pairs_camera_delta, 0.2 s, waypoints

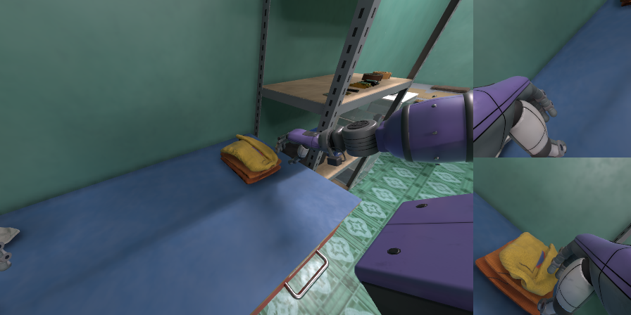R 170 -8 553, -24 54 81, -63 -72 30, 41, tips 15 19 124, 21 75 126, 4 75 125, -12 75 122. L -402 199 246, -1 81 58, 25 57 -79, 40, tips 15 -20 124, 21 -74 126, 4 -74 126, -13 -74 122. Base. Head -34 35. Camera 1199, 0 -81 -58

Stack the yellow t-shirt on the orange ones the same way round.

R: position x=+3 y=-9 z=+8 rotation rx=-3.5 ry=+0.9 rz=-3.0 grip=-1 thumb thumb_x=+0 thumb_y=+0 thumb_z=+0 index index_x=+0 index_y=+0 index_z=+0 middle middle_x=+0 middle_y=-1 middle_z=+0 ring ring_x=+0 ring_y=+0 ring_z=+0 | L: position x=+0 y=+0 z=+0 rotation rx=+0.0 ry=+0.0 rz=+0.0 grip=+1 thumb thumb_x=+0 thumb_y=+0 thumb_z=+0 index index_x=+0 index_y=+0 index_z=+0 middle middle_x=+0 middle_y=+0 middle_z=+0 ring ring_x=+0 ring_y=+1 ring_z=+0 | base forward=+0 left=+0 turn_left=+0.0
